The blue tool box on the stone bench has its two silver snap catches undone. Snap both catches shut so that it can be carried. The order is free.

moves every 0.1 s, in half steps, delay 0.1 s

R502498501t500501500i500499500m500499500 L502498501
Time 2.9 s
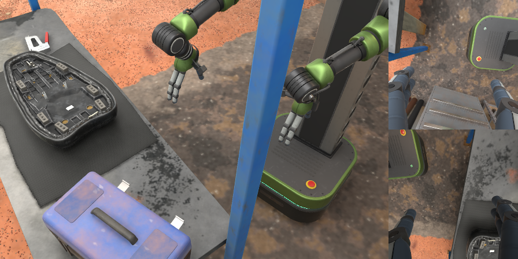C549 R493697479500600500434500425126t500425646i512574647m488574647e542610519 L582711444500600500566500575126t500575645i512426647m488426647e642622469

R501492498495504503500t500509500i500491500m500491500
R495486494486512504500t500512500i500488500m500488500
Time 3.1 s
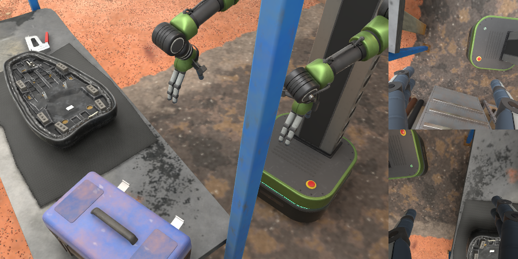C549 R493696478500600500434500425125t500428646i512570647m488570647e542610519 L582710444500600500566500575126t500575645i512426647m488426647e642622469

R490476491477520507500t500511499i500489499m500489499
R487468488468528509500t500510499i500490499m500490499
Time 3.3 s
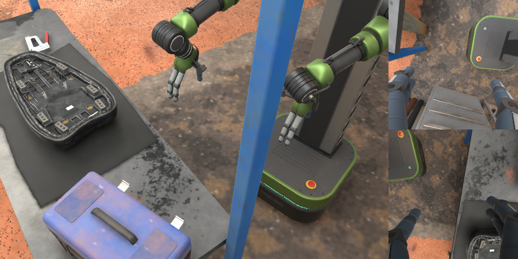C549 R492695477498600495431495428107t500437646i512561647m488561647e544612521 L582710444500600500566500575126t500575645i512426647m488426647e642622469

R486462485463532509500t500511500i500489500m500489500
R483460482460536508500t500512500i500488500m500488500
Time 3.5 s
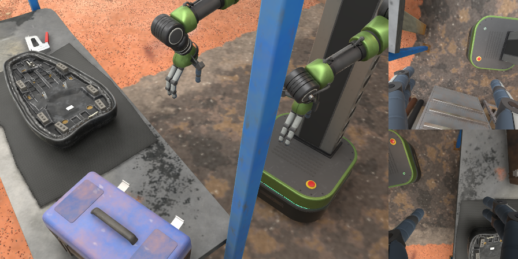C549 R491693476495599486425487435095t500443645i512555646m488555646e546614525 L582710444500600500566500575126t500575645i512426647m488426647e642622469

R481458479458536506500t500512500i500488500m500488500
R481458479460536502500t500505500i500496500m500496500 L502500501
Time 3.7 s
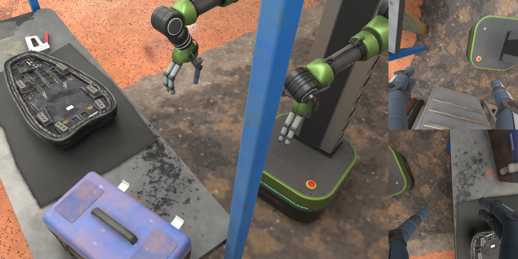C549 R489689474491597476420479444080t500451645i512548647m488548647e548616529 L582710444500600500566500575126t500575645i512426647m488426647e642622469

R481458479460536500500t500518499i500487500m500487500
R482458478461536498500t500504500i500497500m500497500
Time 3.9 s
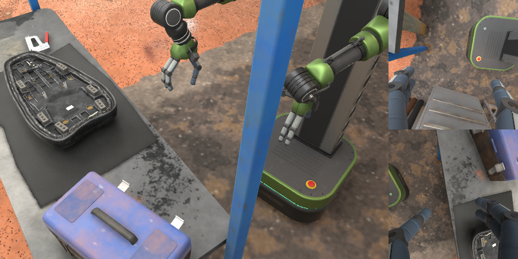C549 R487686472488594467415473455070t500456645i512544647m488544647e550618532 L582711444500600500566500575126t500575645i512426647m488426647e642622469

R480458477459536498500t500517498i500486499m500486499
R480456477459536496500t500495500i500503500m500503500
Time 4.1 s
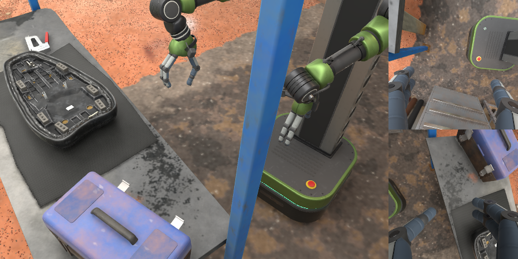C549 R486683470485590458411470466059t500463645i512539646m488539646e551619534 L582711444500600500566500575126t500575645i512426647m488426647e642622469

R478454476461536492500i500504500m500504500
R476452476459536489500
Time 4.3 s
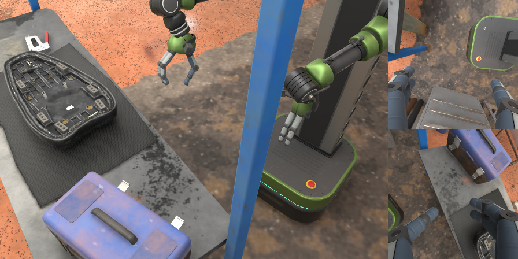C549 R484680468482585451408468479063t500460645i512540647m488540647e552620536 L582711444500600500566500575126t500575645i512426647m488426647e642622469

R477454474460536487500
R477454474461536485500
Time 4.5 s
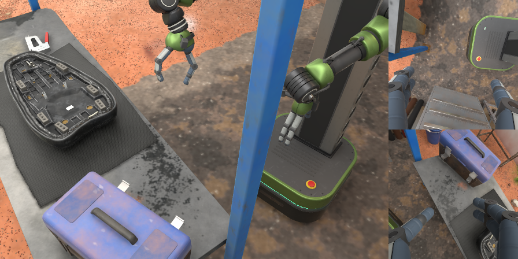C549 R482676466480580444405470491068t500457645i512542646m488542646e552620538 L582711444500600500566500575126t500575645i512426647m488426647e642622469

R477452472461534484500
R475450471462534482500
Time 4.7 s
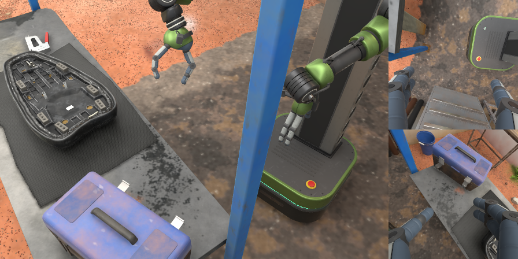C549 R480672464477575438404473503069t500457645i512543646m488543646e552620539 L582711444500600500566500575126t500575645i512426647m488426647e641622469

R475448471463532478500
R475448471464532476500
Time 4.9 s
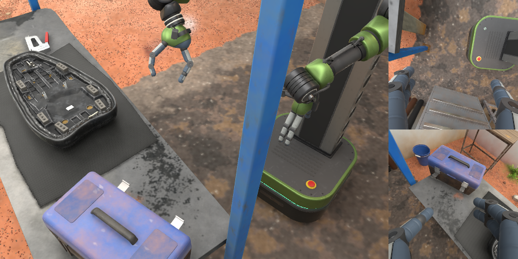C549 R478669461475570433403480514069t500457645i512543646m488543646e552620539 L582711444500600500566500575126t500575645i512426647m488426647e641622469

R474448471464532474500
R474448471465532472500
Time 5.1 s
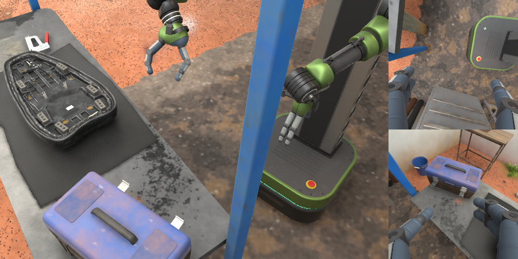C549 R475665459474565428404488524069t500457645i512543646m488543646e551620540 L582711444500600500566500575126t500575645i512426647m488426647e641622469

R474446469465530470500
R474446469465530470500
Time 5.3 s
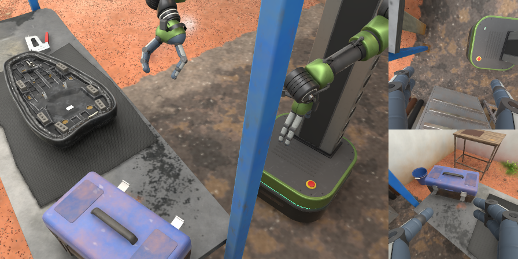C549 R473660456473560425406498533069t500457645i512543646m488543646e550620540 L582711444500600500566500575126t500575645i512426647m488426647e641622469

R474444469468528469500
R472444468468528467500
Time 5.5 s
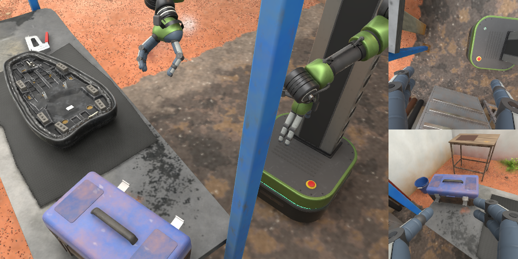C549 R471656453472556422409509540069t500457645i512543646m488543646e550619539 L582711444500600500566500575126t500575645i512426647m488426647e641622469

R473444466469528465500
R473444466470528463500
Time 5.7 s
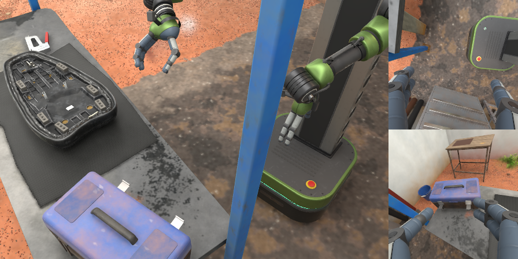C549 R468652451471552420413521545069t500457645i512543646m488543646e548619539 L582711444500600500566500575126t500575645i512426647m488426647e642622469

R473442466472526462500
R473442466473526460500
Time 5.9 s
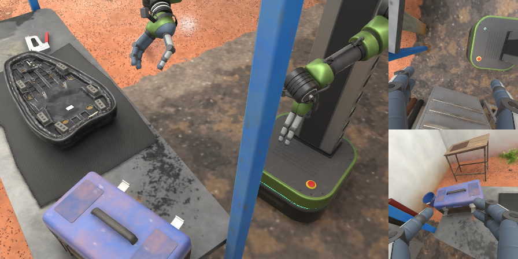C549 R466648448470549418420534549069t500457645i512543646m488543646e547618538 L582711444500600500566500575126t500575645i512426647m488426647e642622469

R471442466475524461500
R472442464475524459500
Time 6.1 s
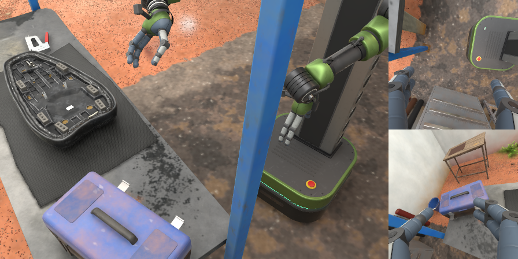C549 R464643445470547417428546552069t500457645i512543646m488543646e546618537 L582711444500600500566500575126t500575645i512426647m488426647e642622469

R472440464475524459500
R473440464476524457500
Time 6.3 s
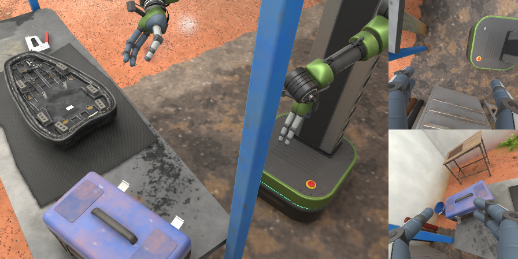C549 R461639442469545416437557553069t500457645i512543646m488543646e545617536 L582711444500600500566500575126t500575645i512426647m488426647e642622469

R473440466478524457500
R471440466478524457500
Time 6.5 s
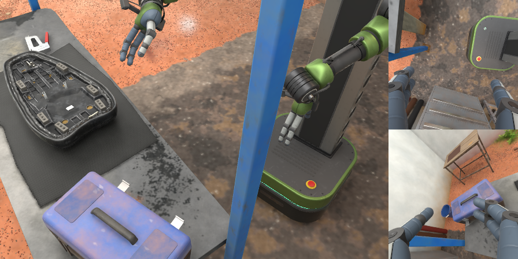C549 R459634440469543415448567553069t500457645i512543646m488543646e544616535 L582711444500600500566500575126t500575645i512426647m488426647e642622469

R471440466478524455500
R473440464478524455500
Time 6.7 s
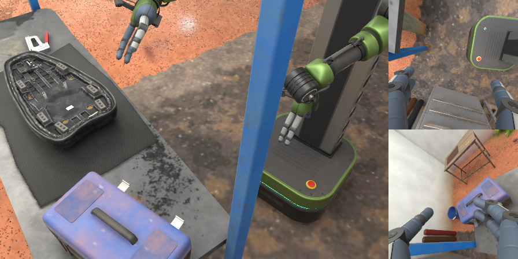C549 R456630437469542415459575552069t500457645i512543646m488543646e543616534 L582711444500600500566500575126t500575645i512426647m488426647e642622469

R473440464480522456500
R472438464480522456500
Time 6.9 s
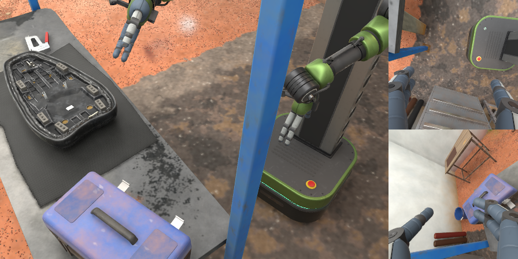C549 R454625434469541414472582550069t500457645i512543646m488543646e543615532 L582711444500600500566500575126t500575645i512426647m488426647e642622469

R472438464481522454500
R472440464483522455500
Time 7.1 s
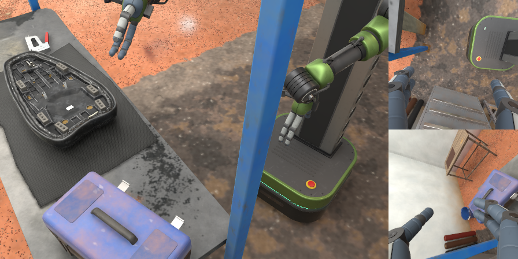C549 R451621431469541414485587547069t500457645i512543646m488543646e541614531 L582711444500600500566500575126t500575645i512426647m488426647e642622469

R475442467484522457500
R476446469485520462500
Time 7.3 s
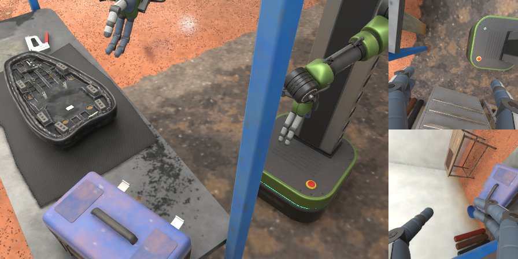C549 R449616428469541414499590543069t500457645i512543646m488543646e540613529 L582711444500600500566500575126t500575645i512426647m488426647e642622469

R484460478488516471500
hold
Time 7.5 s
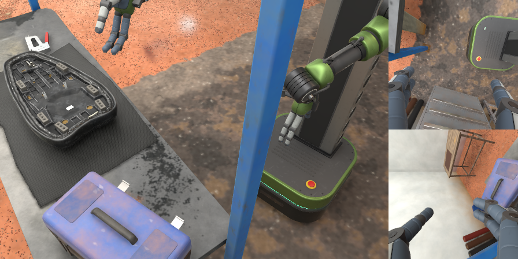C549 R447613426469541414510591540069t500457645i512543646m488543646e540612527 L582711444500600500566500575126t500575645i512426647m488426647e642622469

R497486495496504492500
hold
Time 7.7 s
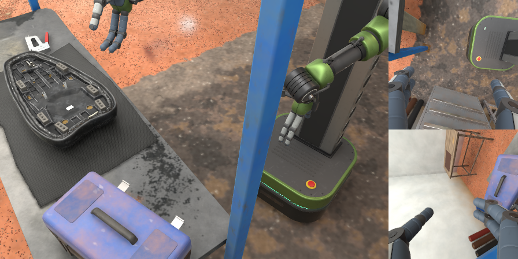C549 R446612425468540414513591538069t500457645i512543646m488543646e539612527 L582711444500600500566500575126t500575645i512426647m488426647e642622469

hold
hold
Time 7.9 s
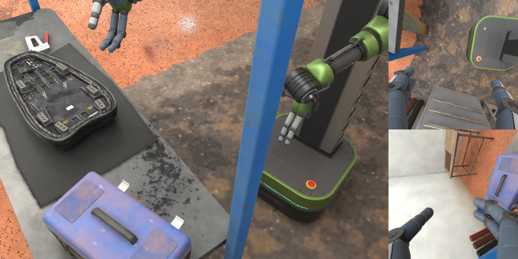C549 R446611425468540414514592538069t500457645i512543646m488543646e539611527 L582711444500600500566500575126t500575645i512426647m488426647e642622469

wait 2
R506496502
R508496502
hold
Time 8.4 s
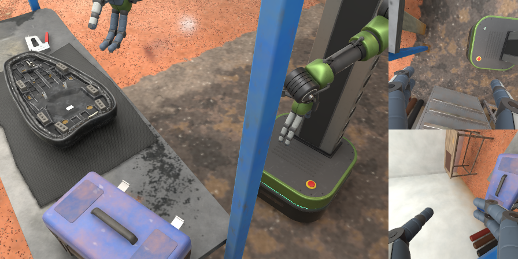C549 R446611425468540414514592538069t500457645i512543646m488543646e539612527 L582711444500600500566500575126t500575645i512426647m488426647e642622469

hold
hold
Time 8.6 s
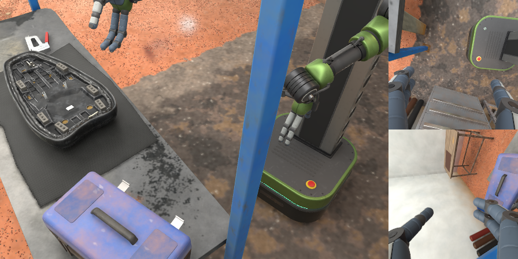C549 R447611426468540414513592538069t500457645i512543646m488543646e540612527 L582711444500600500566500575126t500575645i512426647m488426647e642622469

hold
R503500499 L502500501
R502504501e497504497 L502506501e496506499
R504512501e497512497 L502512501e496514499
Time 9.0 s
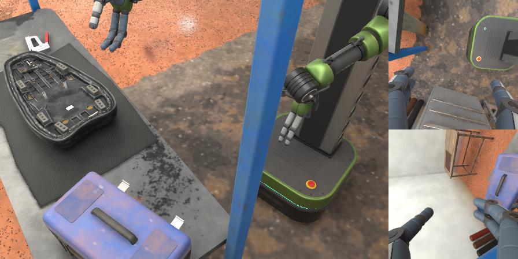C549 R447611425468540414513592538069t500457645i512543646m488543646e540612527 L582711444500600500566500575126t500575645i512426647m488426647e642623469

R504520501e499522497 L502522501e498524499
R504528501e499530497 L502530501e498532499
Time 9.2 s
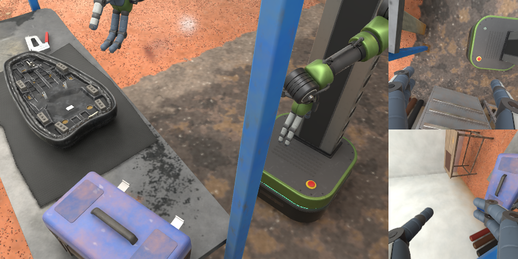C549 R447612425468540414513592538069t500457645i512543646m488543646e540613527 L582712444500600500566500575126t500575645i512426647m488426647e642624469

R502538501e497538497 L502540501e498540499
R502546501e497546497 L502548501e498548499
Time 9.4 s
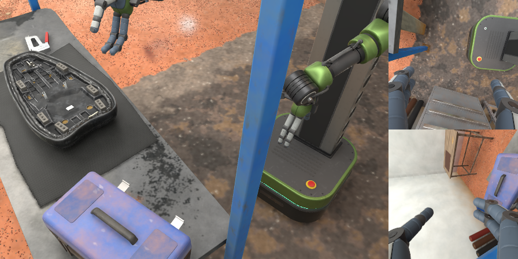C549 R447615426468540414513592538069t500457645i512543646m488543646e540616527 L582714444500600500566500575126t500575645i512426647m488426647e642627469

R502556501e499552497 L502556501e497554497
R504562501e499556497 L502564501e495556496
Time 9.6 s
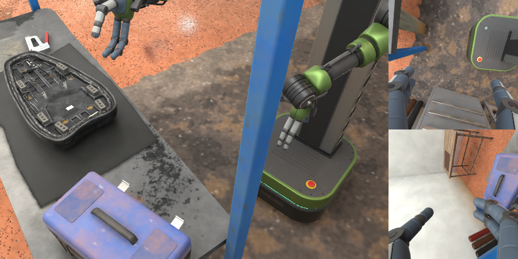C549 R447619425468540414513592538069t500457645i512543646m488543646e540620527 L582718444500600500566500575126t500575645i512426647m488426647e641631469

R504568501e499558497 L502568501e493556496
R504566501e499558497 L502566501e493556496
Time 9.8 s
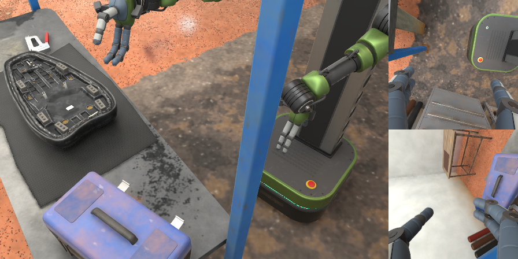C549 R447624426468540414513592538069t500457645i512543646m488543646e540625527 L582723444500600500566500575126t500575645i512426647m488426647e641635468

R504560501e499556497 L502562501e497558497
R504558501e499556497 L502560501e497558497
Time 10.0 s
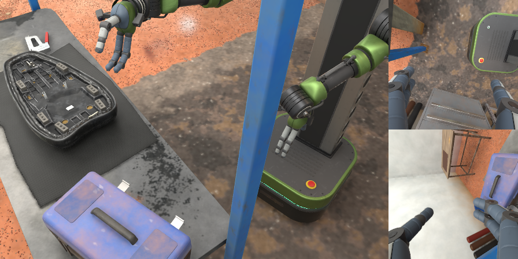C549 R447629426468540414514592538069t500457645i512543646m488543646e540630527 L582729444500600500566500575126t500575645i512426647m488426647e641640468

R504556501e499556497 L502558501e497558497
R502554501e497556497 L502556501e498558499
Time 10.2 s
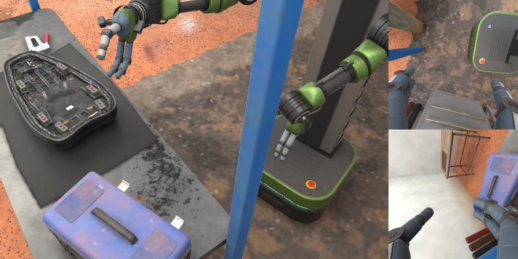C549 R447634426468540414513592538069t500457645i512543646m488543646e540634527 L582734444500600500566500575126t500575645i512426647m488426647e641644468

R502554501e497556497 L502556501e498558499
R502556501e497556497 L502556501e498558499
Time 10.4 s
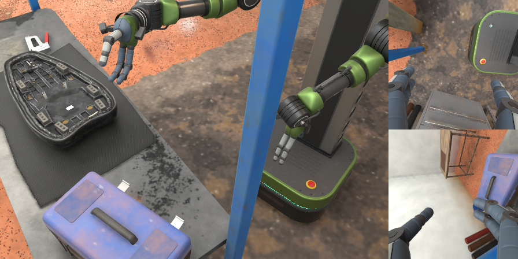C549 R447639426468540414513592538069t500457645i512543646m488543646e540639527 L582738444500600500566500575126t500575645i512426647m488426647e641649468

R504556501e499556497 L502556501e498558499
R504558501e499556497 L502558501e499558497
